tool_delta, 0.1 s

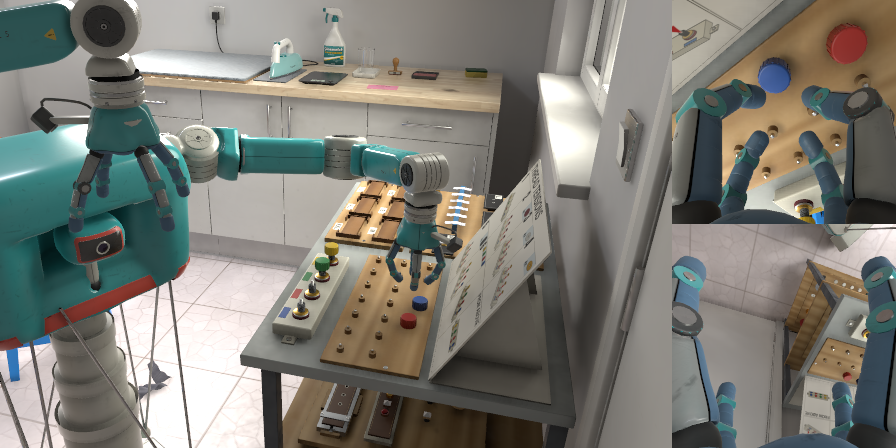R -244 293 678, 0 100 0, 67 0 75, 126, tips 0 -73 123, 72 0 123, 0 72 123, -72 0 123. L 159 578 1003, -2 100 0, -10 0 -100, 40, tips 0 26 124, 27 0 123, 0 -27 123, -26 0 123. Base. Camera 1450, 1 42 91, 100 -2 0

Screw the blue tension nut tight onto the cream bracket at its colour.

R500500500 L515504517500501449501t500500500i501500500m500499500r500500500
